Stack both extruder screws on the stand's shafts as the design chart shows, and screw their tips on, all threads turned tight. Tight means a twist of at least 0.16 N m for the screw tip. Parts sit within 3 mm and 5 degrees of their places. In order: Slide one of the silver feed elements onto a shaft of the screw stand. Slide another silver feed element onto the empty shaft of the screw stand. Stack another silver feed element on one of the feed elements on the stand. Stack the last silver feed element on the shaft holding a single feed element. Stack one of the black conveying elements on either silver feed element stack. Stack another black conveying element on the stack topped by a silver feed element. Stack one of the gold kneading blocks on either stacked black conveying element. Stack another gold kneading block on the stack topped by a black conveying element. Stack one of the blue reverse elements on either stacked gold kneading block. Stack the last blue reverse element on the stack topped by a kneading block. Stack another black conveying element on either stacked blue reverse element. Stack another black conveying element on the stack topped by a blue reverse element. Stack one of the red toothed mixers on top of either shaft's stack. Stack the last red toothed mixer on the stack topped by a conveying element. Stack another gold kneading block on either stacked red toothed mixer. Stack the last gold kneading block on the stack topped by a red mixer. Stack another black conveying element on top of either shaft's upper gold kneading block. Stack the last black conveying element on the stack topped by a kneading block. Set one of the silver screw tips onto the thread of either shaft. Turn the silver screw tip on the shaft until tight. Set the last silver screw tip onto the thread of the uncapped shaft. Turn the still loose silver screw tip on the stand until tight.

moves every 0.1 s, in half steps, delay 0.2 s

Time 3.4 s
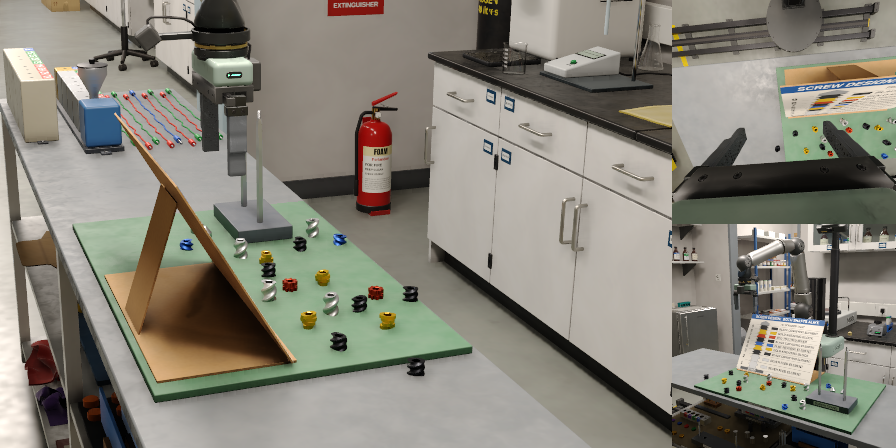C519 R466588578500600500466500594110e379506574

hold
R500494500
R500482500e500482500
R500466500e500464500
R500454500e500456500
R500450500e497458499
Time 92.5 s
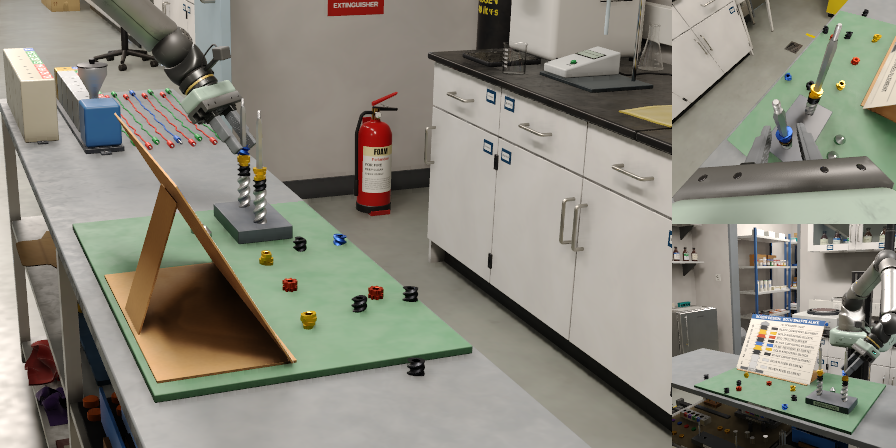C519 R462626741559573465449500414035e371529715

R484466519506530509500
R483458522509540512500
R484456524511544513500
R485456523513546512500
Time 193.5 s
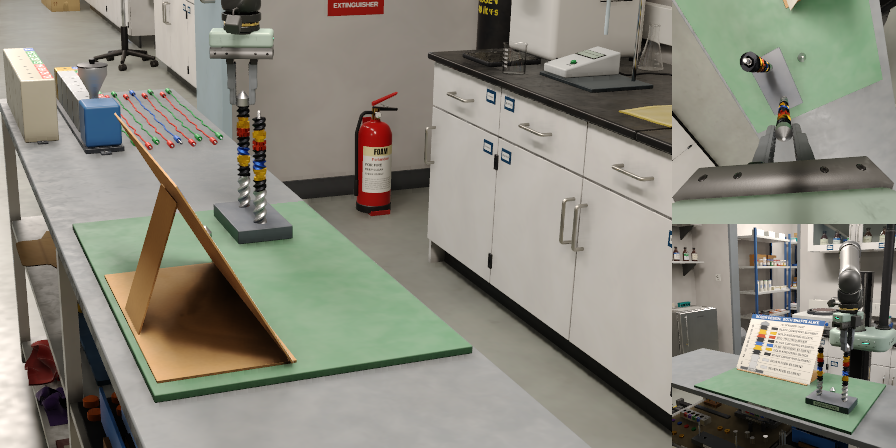C519 R461605741500600500402500522023e394519686

R499496498500614500500
R499496498500614500500
R499496498500616500500
R497496499500616500500
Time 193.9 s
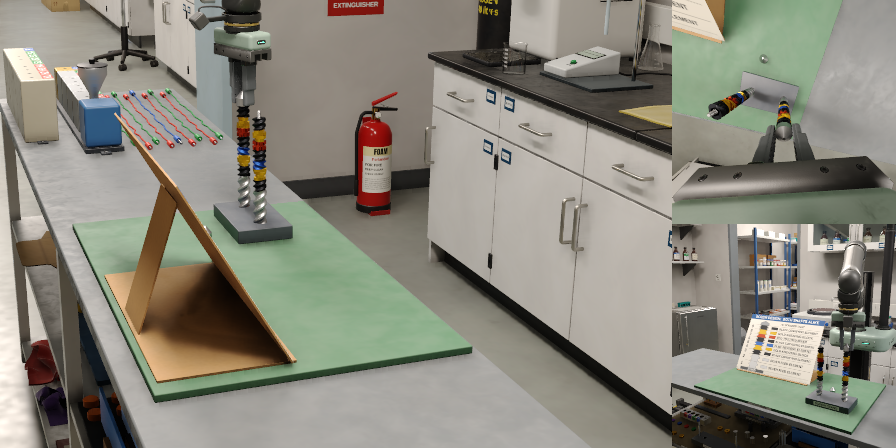C519 R461605741500600500453500588023e391519691

R497496499500614500500
R497496499500614500500
R497496499500614500500
R498496501500614500500
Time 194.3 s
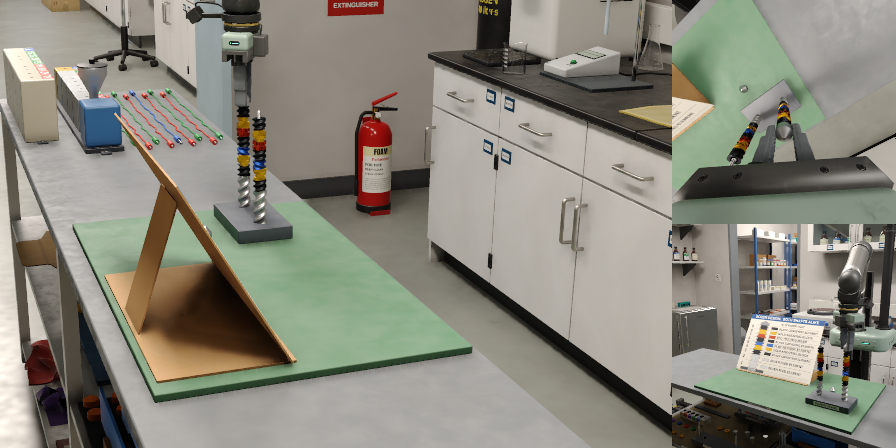C519 R461605741500600500538500592023e387520695

R498496501500616500500
R498496501500614500500
R498496501500614500500
R500496500500616500500
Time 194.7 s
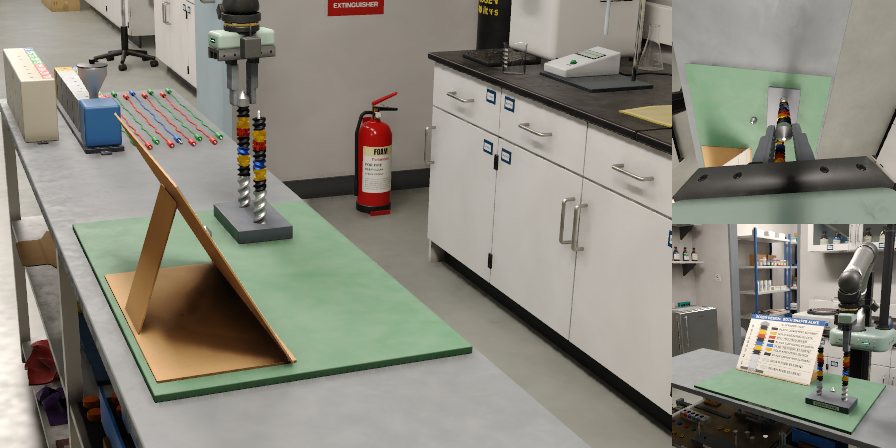C519 R461605741500600500595500531023e384521700

R500496500500614500500
R500496500502614499500
R500496500502612499500
R500496500500600500500e485514523
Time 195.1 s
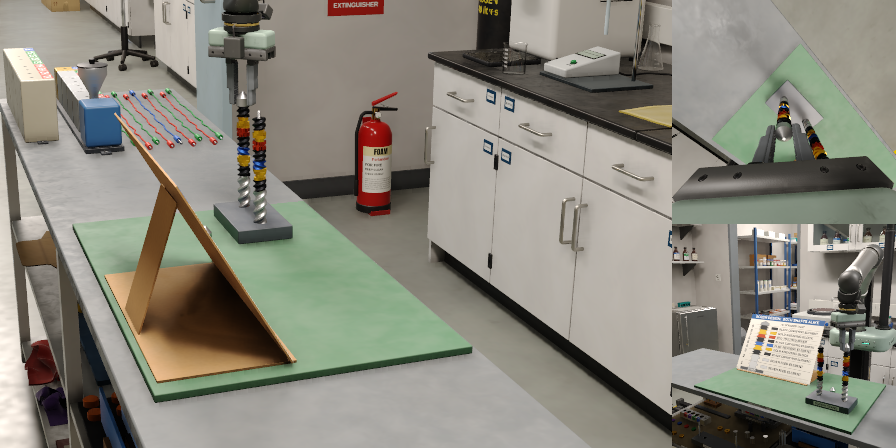C519 R461605741500600500585500447023e381524705

R500496500500580500500e482522531
R500496500500546500500
hold
hold
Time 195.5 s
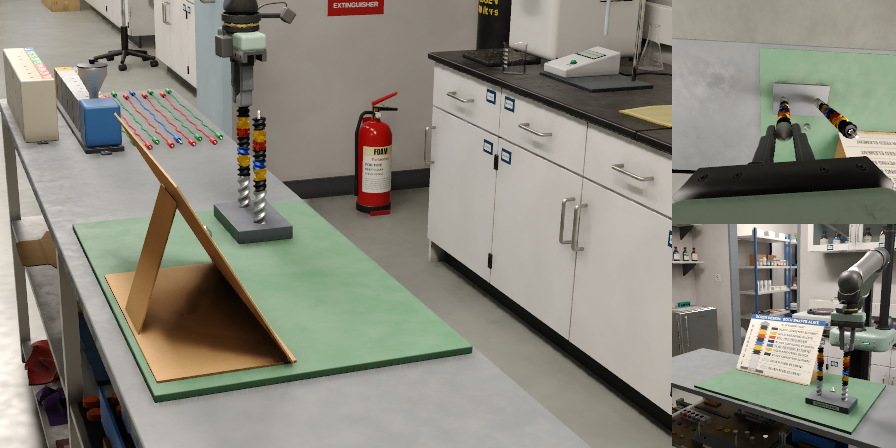C519 R460605741500600500542500409023e378527710

R500496500500500500512
hold
hold
hold
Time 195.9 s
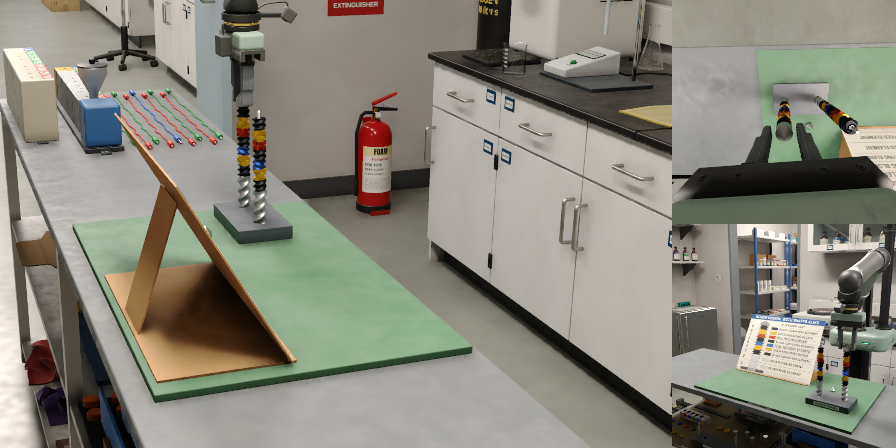C519 R461605741500600501541501409035e378527710

R500502500498494501500
R500502500500466500500
R500502500500436500500
R499500498499410498500
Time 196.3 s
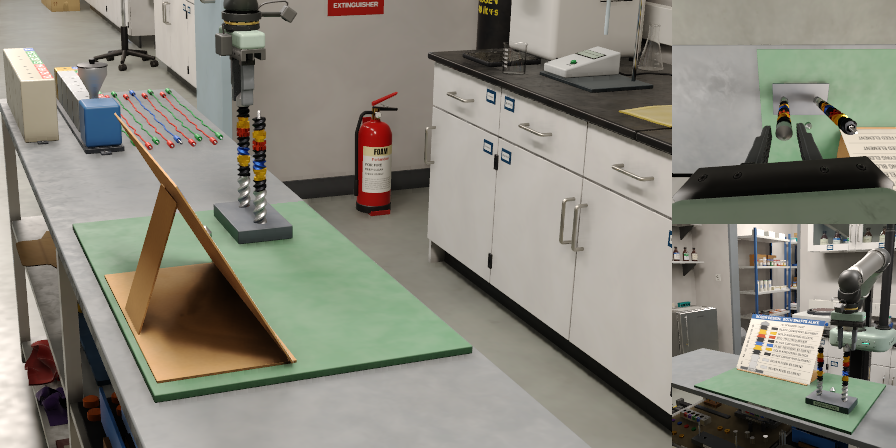C519 R461605741500600500551500414035e378527709

R500500500500394500500
R500500500500388500500
R502498499500388500500
R500498500500386500500e510490483
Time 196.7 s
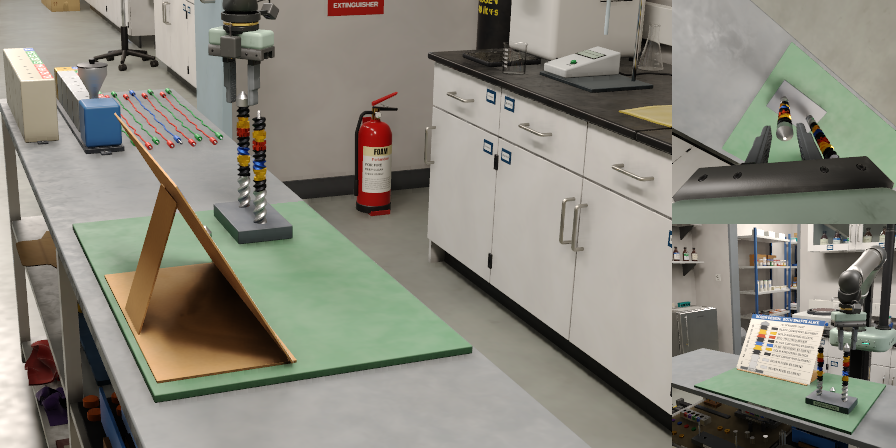C519 R461605741500600500596500472035e381524705

R500500500500386500500
R500500500500386500500
R499500498500386500500
R499500498500386500500
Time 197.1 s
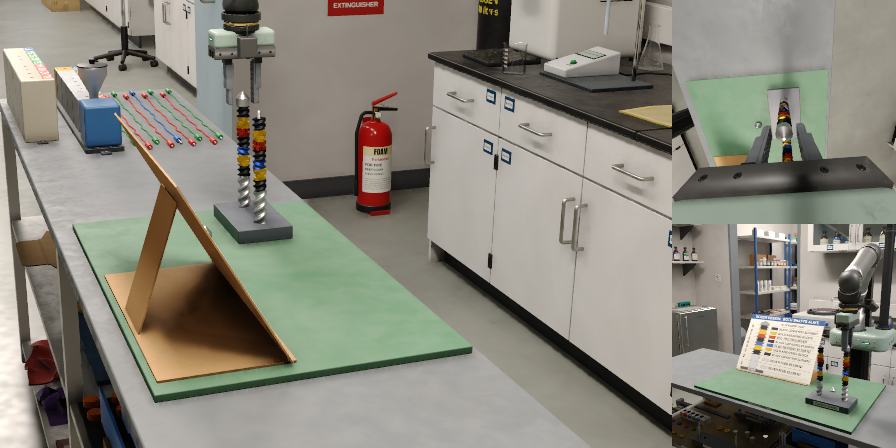C519 R461605741500600500584500554035e383521701

R500500500500386500500
R501498502500386500500
R500500500500386500500
R500500500500386500500
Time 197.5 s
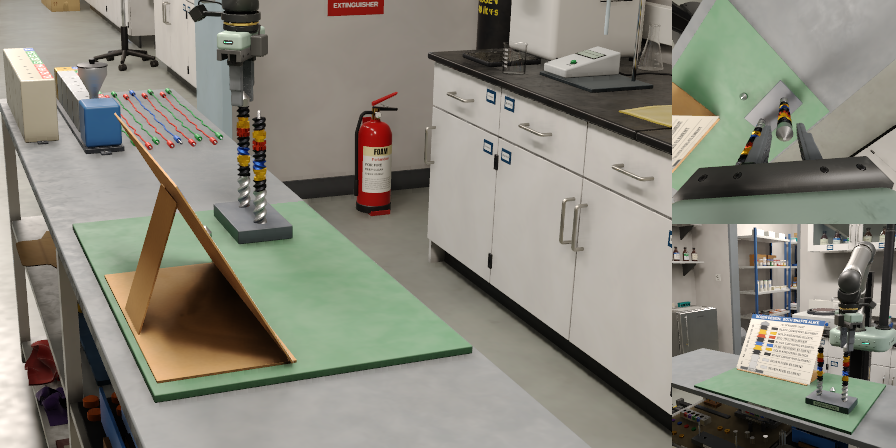C519 R461605741500600500513500599035e387520696

R500500500498388501500
R500500500500386500500
R500500500500386500500
R499500498500388500500
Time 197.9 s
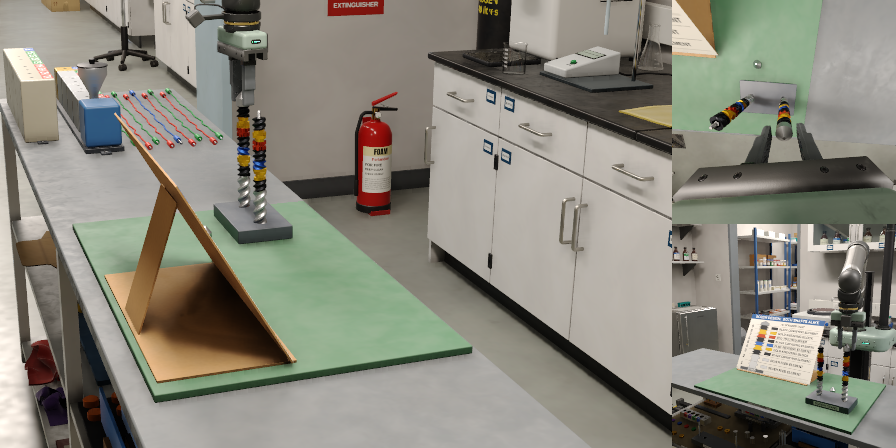C519 R461605741500600500433500574035e391519691

R500500500500386500500
R500500500500386500500
R500500500500386500500
R500500500500386500500e511502485
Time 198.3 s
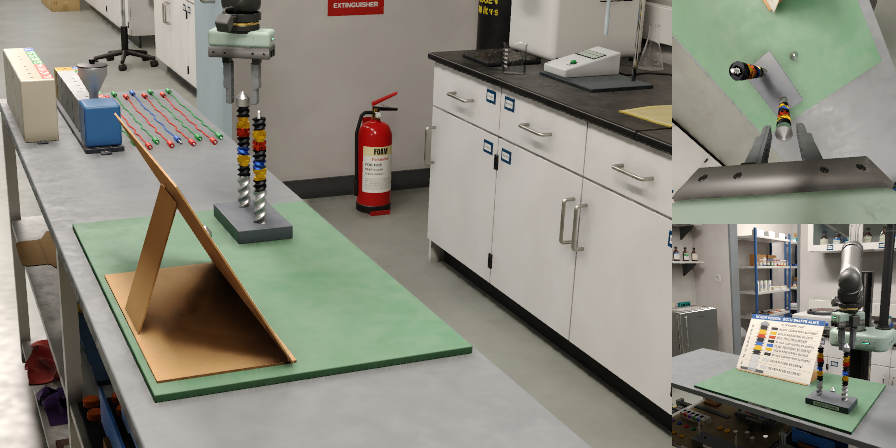C519 R461605741500600500400500497035e395519686

R500500500500386500500
R498500501500386500500
R502500499500390500500
R500500500500402500500
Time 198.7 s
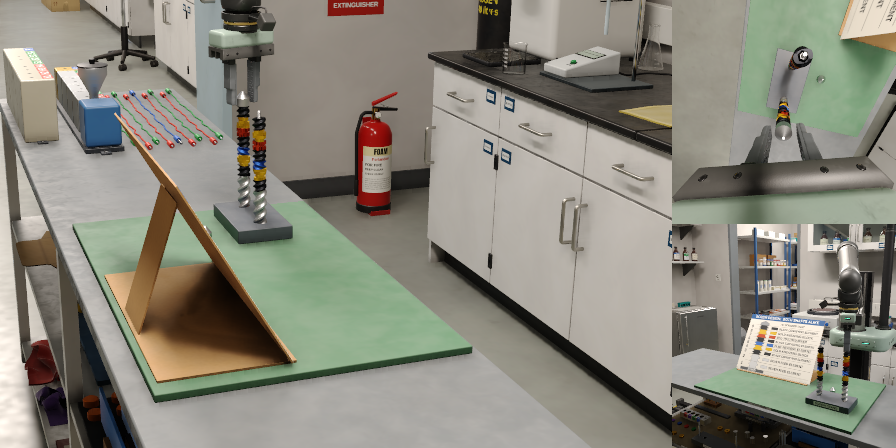C519 R460605741500600500438500422035e398520682

R500500500500422500465
R500500500500456500500
R500500500500484500500
hold
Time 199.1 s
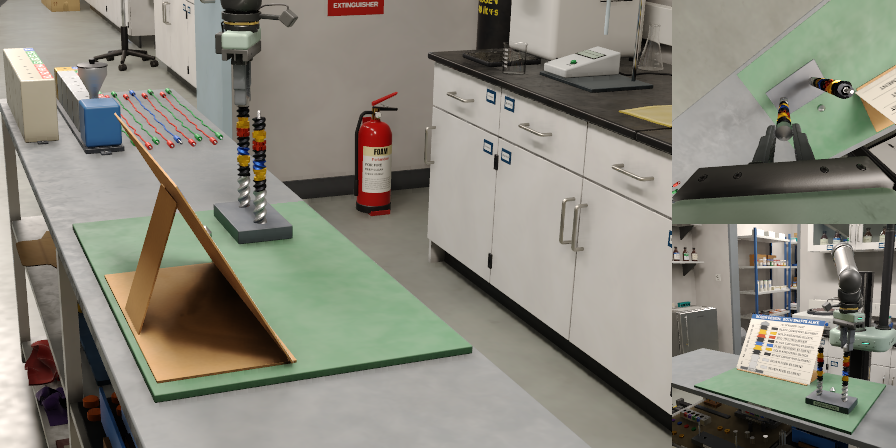C519 R461605741500600500490500401023e400521679

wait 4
R500502500
hold
hold
R500502500500534500500
R500502500500568500500
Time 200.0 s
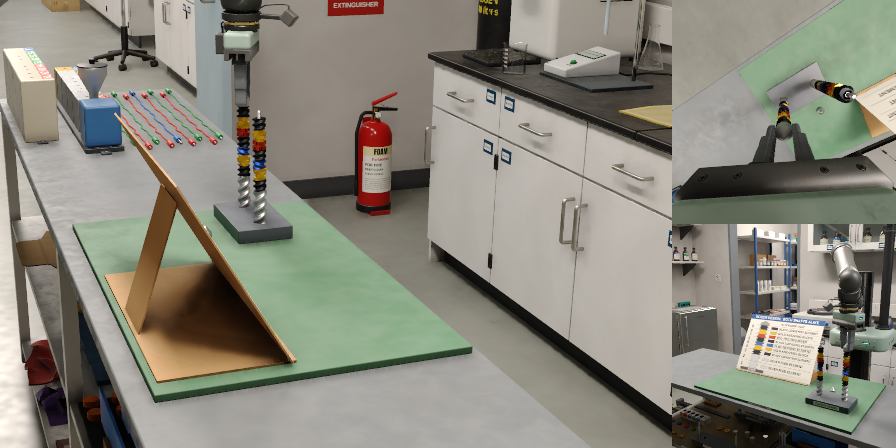C519 R461605741500600500491500400022e400521679

R500502500500592500500
R500504500500606500500
R500504500500612500500
R500504500500612500500
